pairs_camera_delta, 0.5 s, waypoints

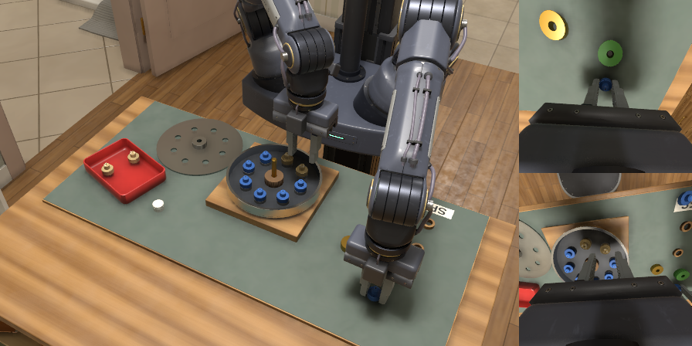R 84 -41 1092, 1 73 69, 86 34 -38, 35. L 193 197 942, 0 72 69, 87 34 -36, 22. Base. Camera 822, -1 -73 -69

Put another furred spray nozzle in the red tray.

R: position x=+0 y=+22 z=+22 | L: position x=+0 y=+0 z=+0 grip=-22 | base forward=+0 left=+0 turn_left=+0.0
